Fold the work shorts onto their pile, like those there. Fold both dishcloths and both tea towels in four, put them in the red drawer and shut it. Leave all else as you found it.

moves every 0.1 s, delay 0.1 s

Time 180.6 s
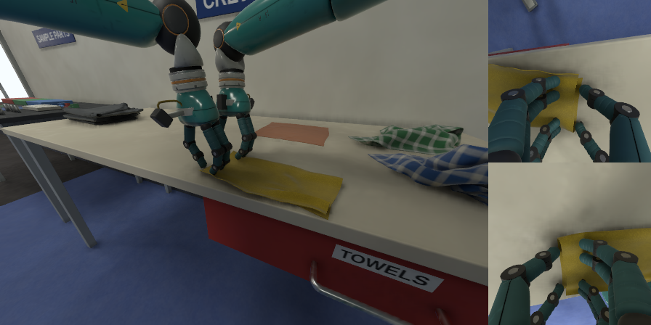C526 R493540349502599488583492445027t500478645i512521646m488522647e541469302 L480540330512599503418508557026t500522645i512479646m488479646e407470296 E500526

L500502499499500500500t500500501
hold
hold
R502502499t500504500i500496500m500495500 L502503498t500497500i500504500m500503500
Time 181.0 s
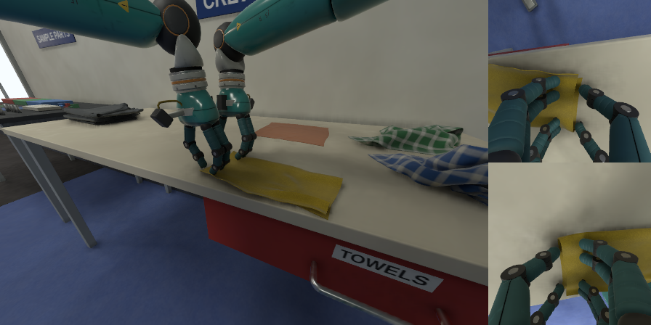C526 R493540349502599488583492445026t500478645i512521646m488522647e541469302 L480540330512599503418509557026t500522645i512479646m488478646e407470296 E500526

R503502498499500499500t500505500i500495500m500494500 L503503498499500499500t500496500m500504500
R504503498499500498500m500494500 L504504497i500504500m500504500
R504503498t500505500i500495500m500494500 L504504497499500499500t500496500i500504500m500504500
R504503497t500504500i500495500m500494499 L504504496t500496500i500504500m500504500
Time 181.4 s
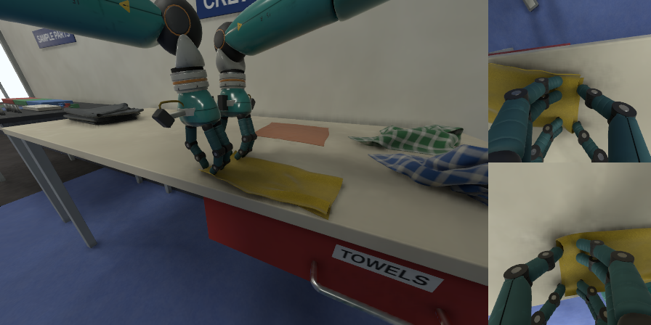C526 R494540349503599488583491445016t500483645i512516646m488515647e542469302 L481540330513599503418509557019t500519645i512483646m488483646e407471296 E500526

R504503497499500499500t500504500i500495500m500494499 L504504496498500498500i500504500m500504500
R504503498498500498500t500504500i500495500m500495500 L504504497t500496500i500504500m500504500
R504503498t500504500i500495500m500495500 L503504497i500504500m500504500
R503503498t500504500i500495500m500495500 Lt500497501i500504500m500504500
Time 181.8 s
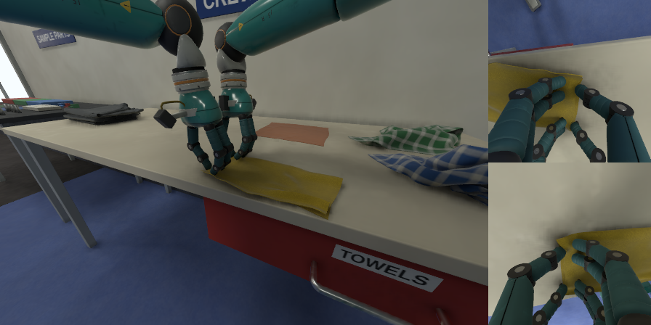C526 R495540348504599486583489445007t500486645i512511647m488509647e543468302 L482540329514599502418511556011t500515645i512487646m488487646e407471296 E500526

R503503498t500504500i500495500m500495500 L502504498499501499500t500497501i500505500m500504500
R502503499t500504500i500494500m500495500 Lt500497501i500505500m500504500
Rt500504500i500494500m500495500 Lt500496500i500505500m500504500
Rt500499500i500494499m500495499 Lt500495500i500505500m500505500
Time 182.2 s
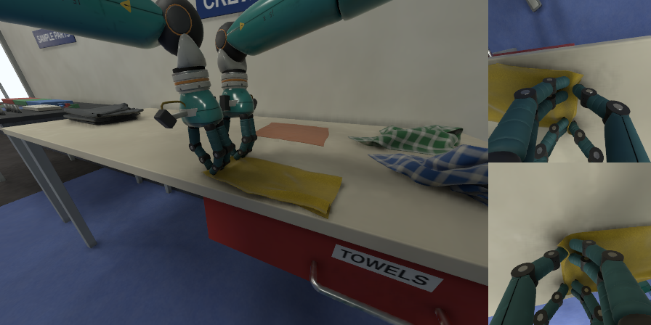C526 R495540347504599486583489445000t500490645i512507647m488505647e543468303 L482540329514599501419511557003t500512645i512492647m488491646e407471296 E500526

Rt500502499i500496498m500497498 Li500505500m500505500
Rt500506498i500494497m500494497 Lt500495500i500506500m500505500
Rt500510496i500492496m500492496 Lt500494500m500505500
Rt500510496i500491496m500491496 Lt500496498i500504498m500503498
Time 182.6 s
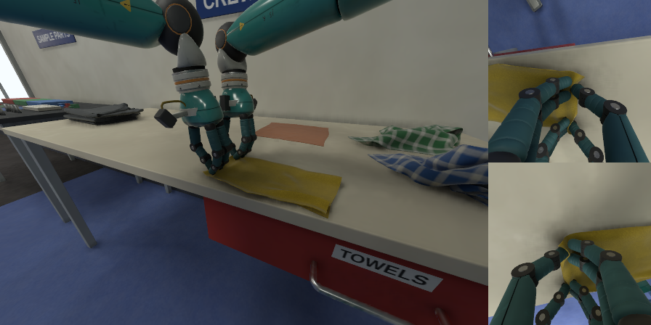C526 R495540347504599486583489445000t500491645i512505647m488503647e543468303 L483539329515599501419511557000t500510647i512495648m488496648e407471296 E500526

Rt500510496 Lt500491496i500508496m500506497
Lt500487494i500510495m500509496
Li500510496
R502501500 L501503499500500501500
R502497500502500502500 L501498498501499503500
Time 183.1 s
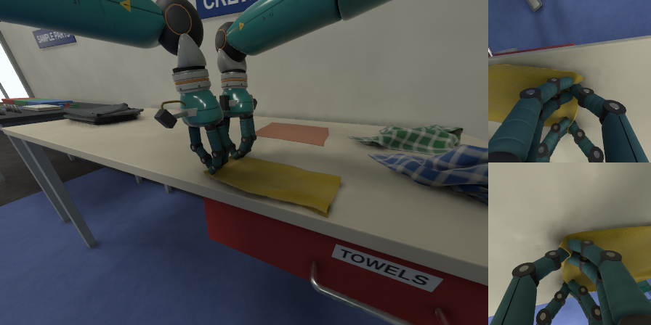C526 R495540347504599486583489445000t500491645i512505647m488503646e544468303 L483539329514599501419511557000t500509646i512497647m488498646e407471296 E500526

R504490500504501505500 L503492497503499505500
R506483498505501508500 L505485496505499508500
R508479496506501509500 L507480495506499509500
R511479494505501508500 L510481493505499507500
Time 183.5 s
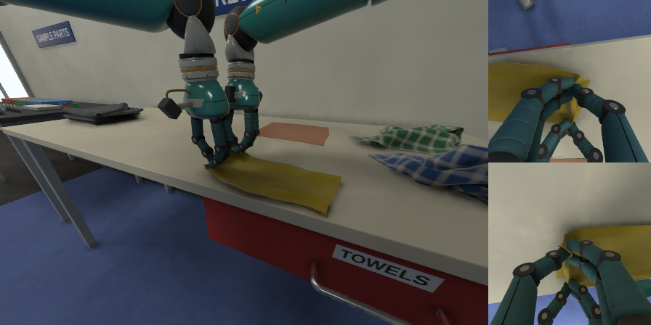C526 R497534346494600493583501444000t500492645i512504646m488503646e558463304 L485533327504600509417499556000t500509646i512498647m488498646e412466298 E500526

R513481493504501506500 L512483492504499506500
R514483492504501506500 L513484490503499506500
R514485491504501506500 L513486490503500506500
R513489492502501504500 L511490492503500504500
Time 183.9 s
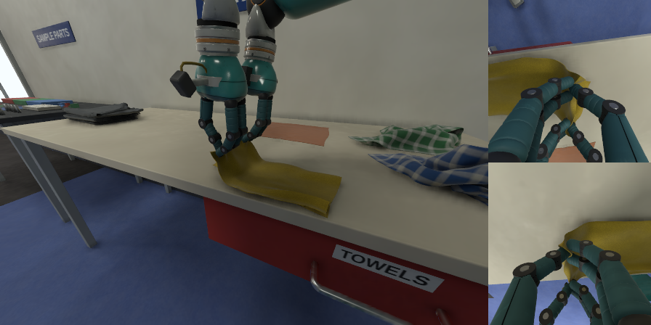C526 R502527343486599499582511444000t500492645i512504646m488503646e570459303 L489527324496599514417489555000t500509646i512498647m488498646e418462300 E500526

R509493495501501502500 L508494495501500503500e511492502
L503498498500500501500
R501499500500500501500
hold
